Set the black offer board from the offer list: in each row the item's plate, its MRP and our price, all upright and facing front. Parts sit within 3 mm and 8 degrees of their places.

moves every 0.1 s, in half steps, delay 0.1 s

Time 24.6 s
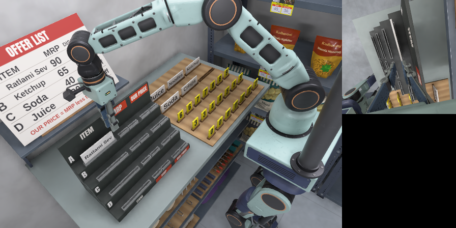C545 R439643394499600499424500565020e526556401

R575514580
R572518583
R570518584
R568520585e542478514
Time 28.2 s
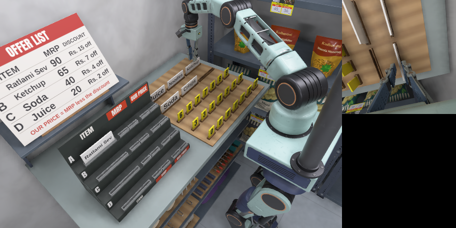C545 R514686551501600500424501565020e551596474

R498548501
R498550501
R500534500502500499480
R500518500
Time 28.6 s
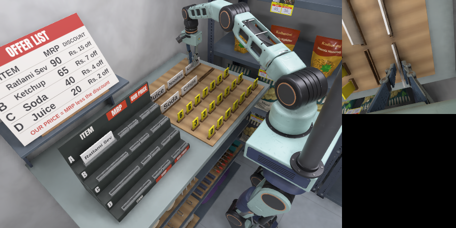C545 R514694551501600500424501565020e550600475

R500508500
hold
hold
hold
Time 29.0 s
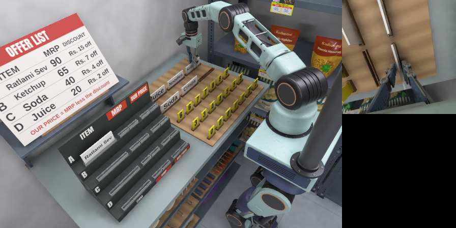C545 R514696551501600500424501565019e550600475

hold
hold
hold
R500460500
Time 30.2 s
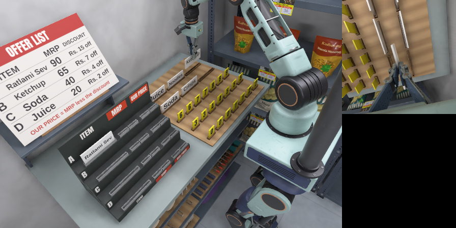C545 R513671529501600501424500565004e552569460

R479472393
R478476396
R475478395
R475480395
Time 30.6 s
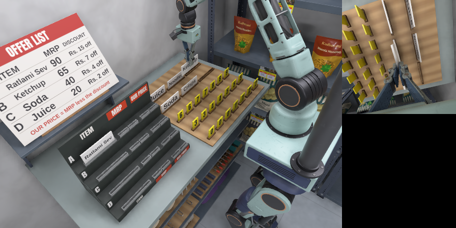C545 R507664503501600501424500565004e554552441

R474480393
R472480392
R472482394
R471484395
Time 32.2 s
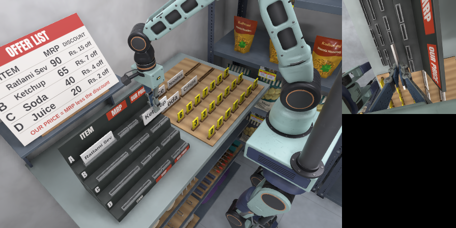C545 R468653416501600501424500565004e545544408

R433500412
R433500414e449528471
R431500413e447532467
R431502413e445538468
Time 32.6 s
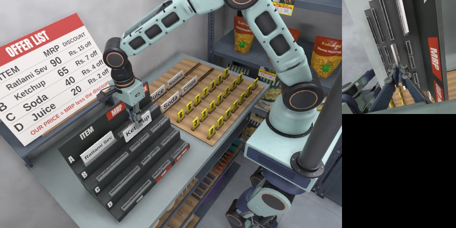C545 R454653399501600501424500565004e536549404

R432504415e445544468
R437508421e449546466
R443510425496500502500e453548465
R454514440e462544471
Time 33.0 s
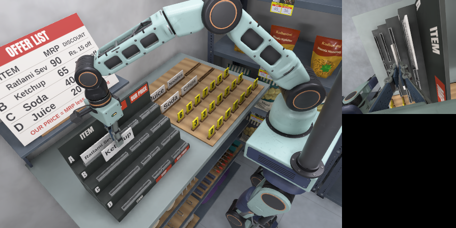C545 R440655380501600501424501565004e523559396

R464516455499500503500e470536479
R481510478
hold
R500500500
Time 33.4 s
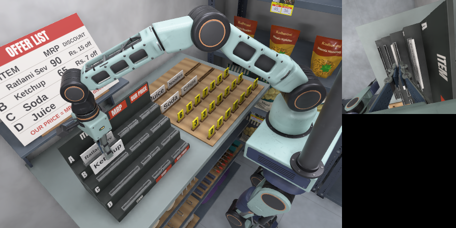C545 R433657372500600500424500565004e516566391

hold
R500504500
R500522500
R498540501
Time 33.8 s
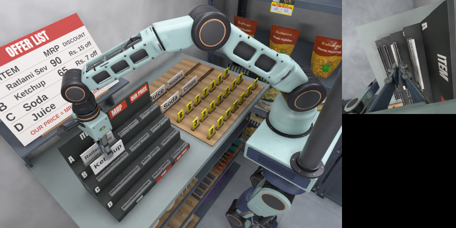C545 R433659372500600500424500565004e516567391

R498542501
R500530500
R503518501
R499514498500500500514
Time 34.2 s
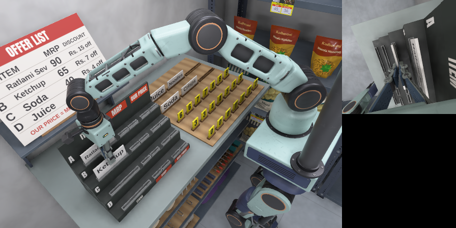C545 R433666373500600500424500565004e515569392

hold
hold
hold
hold
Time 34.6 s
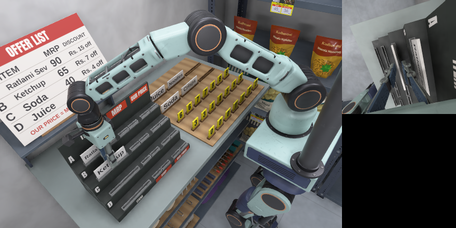C545 R433667372500600500424500565020e514569391

hold
hold
hold
hold
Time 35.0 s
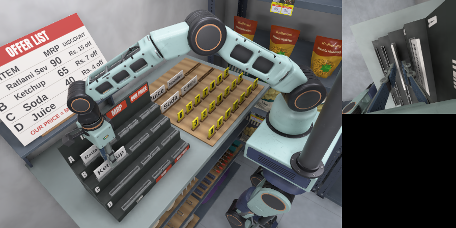C545 R433667372500600500424500565020e514569391

hold
R500476500
R504452503
R518448516
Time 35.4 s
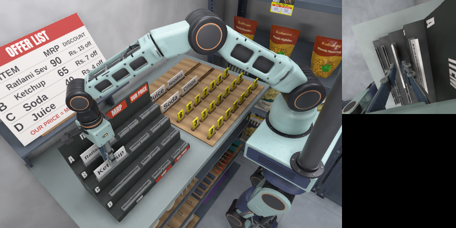C545 R433662373500600500424500565020e516567392

R535456532
R552470549
R564482561
R572494570
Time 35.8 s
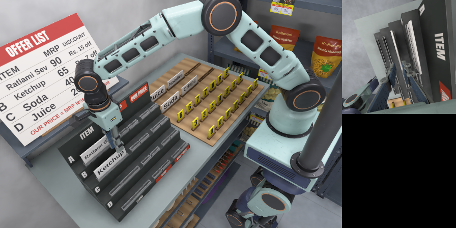C545 R444655382500600500424500565020e526556397

R576500577501498497500
R578506581
R574510578
R572514579
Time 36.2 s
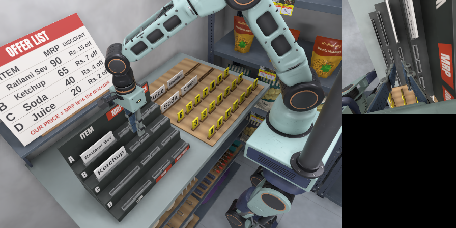C545 R461656400500600500424500564020e539546404

R571516582
R570520584
R566522584
R559524587
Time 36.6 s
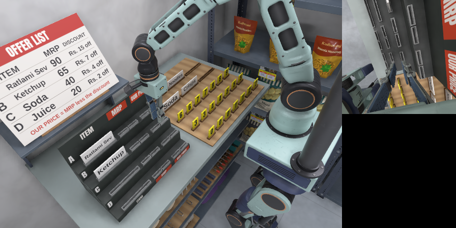C545 R477660418500600499424500564020e549542409

R553528594
R541532598
R529538599
R515542599
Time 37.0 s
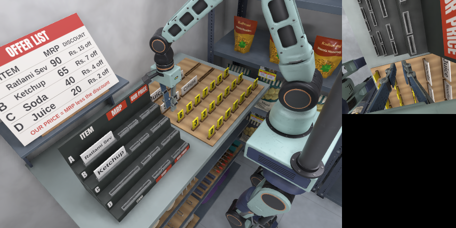C545 R486666436500600499424501565020e552542414

R503544600
R492546601
R485546595
R482544590e462544546
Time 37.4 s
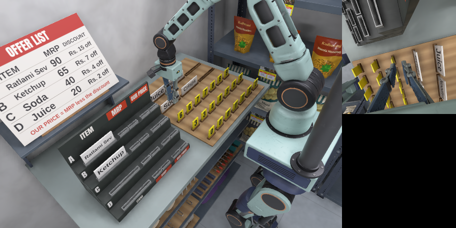C545 R486676458501600499424501564020e546548426

R480540580
R479534563
R484528547
R492516526
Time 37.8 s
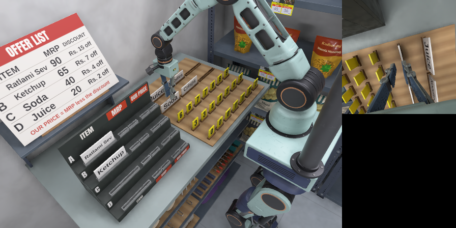C545 R482685475501600499423502564020e537560438

R497504508
hold
hold
R500524500500502500500
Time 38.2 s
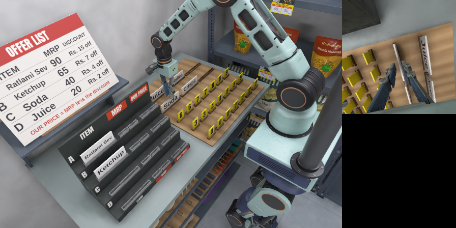C545 R481686477501600500424501564020e537560438

R500546500
R500548500
R500534500501500502480
R500518500
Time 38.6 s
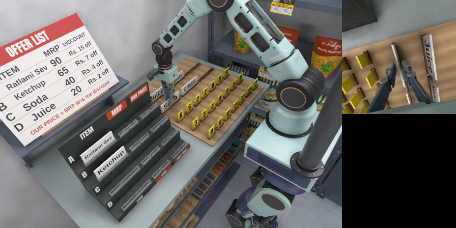C545 R481695477501600500424501565019e534565441

R500508500
hold
hold
hold
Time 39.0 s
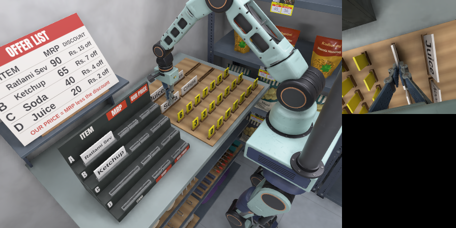C545 R481696477500600500424500565004e534565441

hold
R500460500
R503418496
R511402477
R521408455
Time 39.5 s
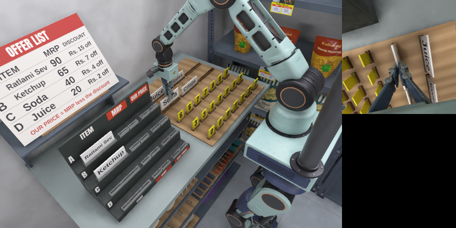C545 R482684476500600500424500565004e540557436

R527416439
R529422429
R524430420
R518438412
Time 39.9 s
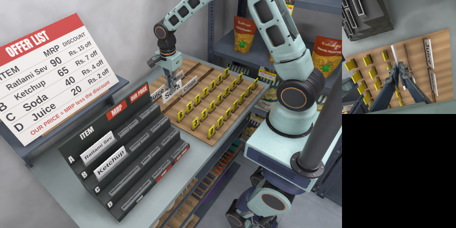C545 R487668464499600500424499565004e548547426

R506446404
R494456401499500498500
R477472398
R465488397499500498500
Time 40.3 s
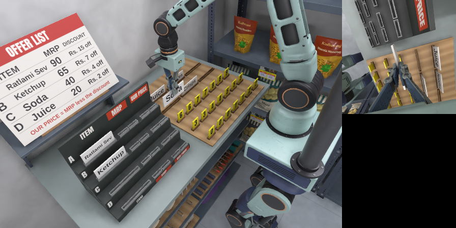C545 R488655441500600501424499565004e557539412

R454500398
R451506399
R449512405
R445514406
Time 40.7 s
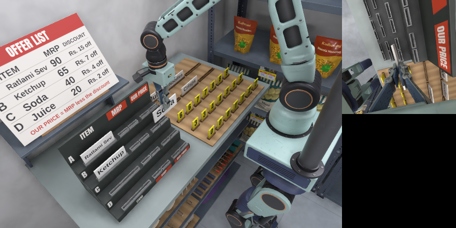C545 R479655421501600501424500565004e553540408

R443516407
R443518405
R443520407
R444522409
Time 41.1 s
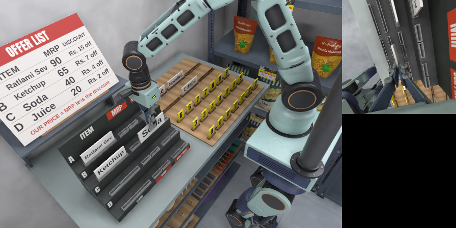C545 R465659398501600501424500565004e539547403

R442524408
R441524411e444540460
R441524413e445546457
R445524420e449548462
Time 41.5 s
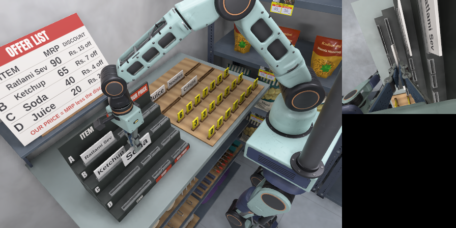C545 R452664378501600501424500565004e526556395

R452524434e456544468
R465520454e469534477
R483512477e486518489
R495502494e496504497
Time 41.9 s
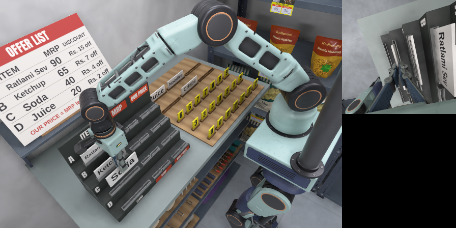C545 R442669365501600501424500565004e518564389

R500498500498500501500e501498502
hold
R500504500
R500522500
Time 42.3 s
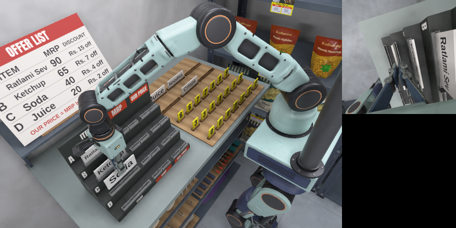C545 R442669365500600500424500565004e518564389

R499542503498500501500
R499542503
R500530500
R500518500
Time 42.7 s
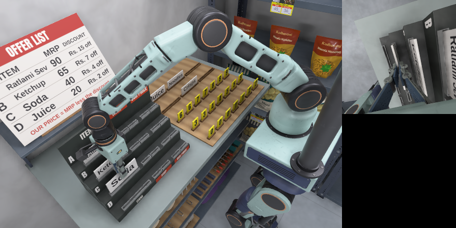C545 R442677365500600499424501565004e516567390

R500512500500500500514
hold
hold
hold
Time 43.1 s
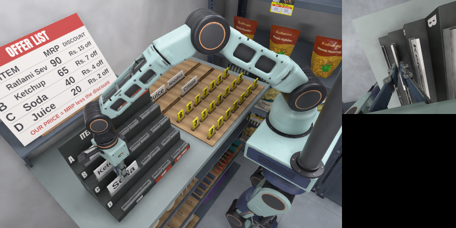C545 R442679365500600499424501565013e516568389

hold
hold
hold
hold
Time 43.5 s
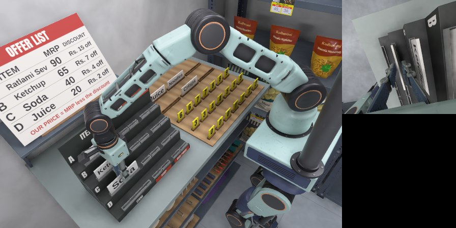C545 R442679365500600499424501565020e516568390

hold
R500476500
R504452503
R518440514
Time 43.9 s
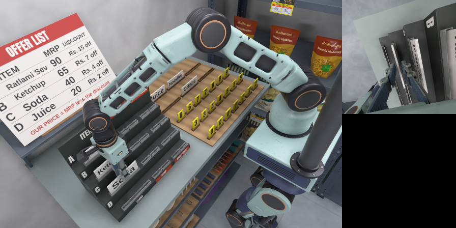C545 R442674365500600499424500565020e517565390

R533446529
R541452545
R548456559
R550462574
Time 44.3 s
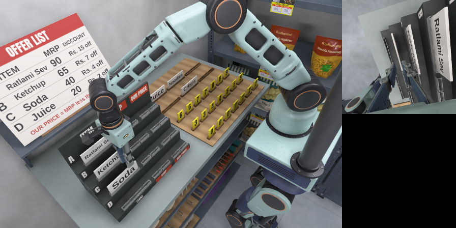C545 R449664372500600499424500565020e525558393

R547468582501498497500
R546472589
R547474595
R547478600
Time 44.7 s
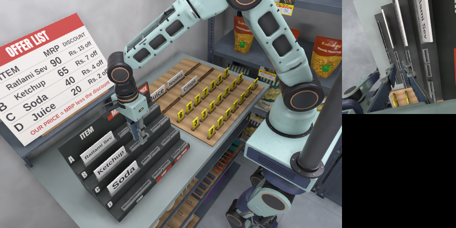C545 R462656393500600499424501565020e539546403

R545482600
R540486600
R539488603
R536494605
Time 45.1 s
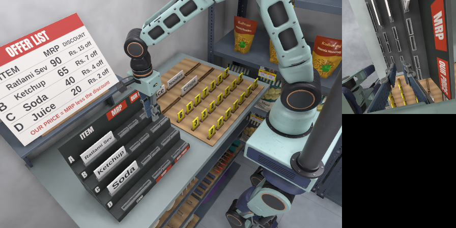C545 R471653416500600499424501564020e549542409

R530498607
R524508604502500499500
R517518607
R506528608
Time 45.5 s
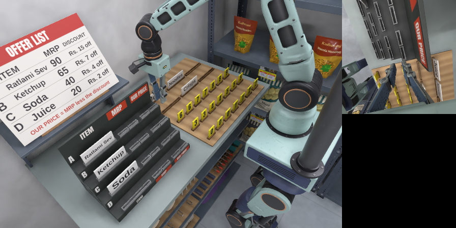C545 R477653436500600499424501564020e551542414

R495536604
R487544599
R479550596
R474554591
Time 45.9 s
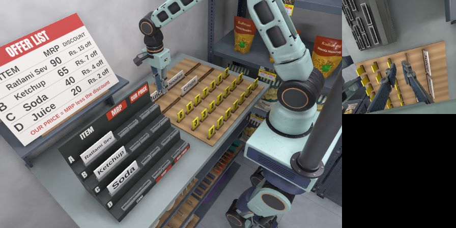C545 R475662459501600499424502564020e545548425

R472558591e454556548
R468558583
R468556577
R470552569
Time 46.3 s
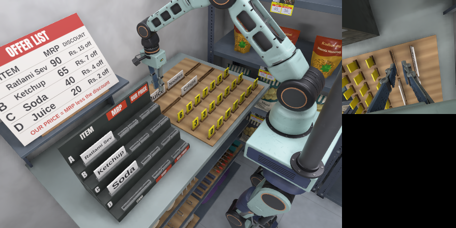C545 R469675478501600499424502564020e535561437

R474546558
R478540548
R482530537
R491516519
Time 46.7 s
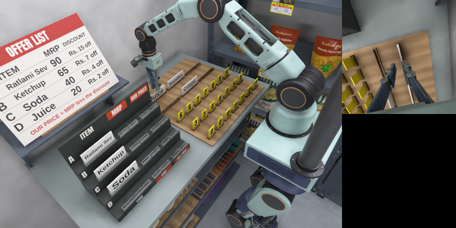C545 R464685491501600499423502564020e529575445

hold
hold
hold
R497526499
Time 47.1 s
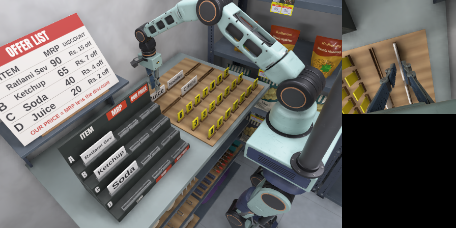C545 R464686492501600500423501564020e528578447

R496548497500502500500
R497548499
R500534500501500502480
R500518500501500502500
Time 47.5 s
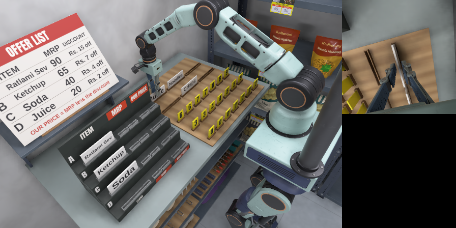C545 R463694492501600500424501565020e526581448

R500506500
hold
hold
hold
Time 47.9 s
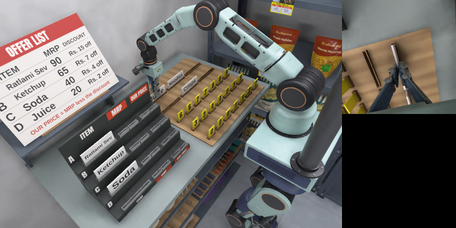C545 R463696492500600500424500565004e525582448

hold
R500460500
R503422496
R515414484
R529434469
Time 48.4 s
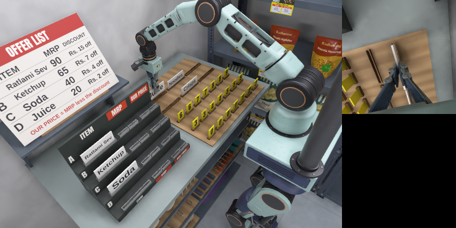C545 R464685491500600500424500565004e529574445

R542448454
R555458439
R564466428
R567472420
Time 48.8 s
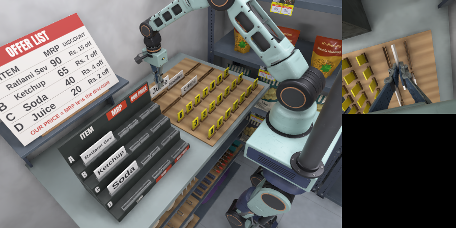C545 R472675482500600500424499565004e536562439

R567478416
R566482414
R564484410
R560486406
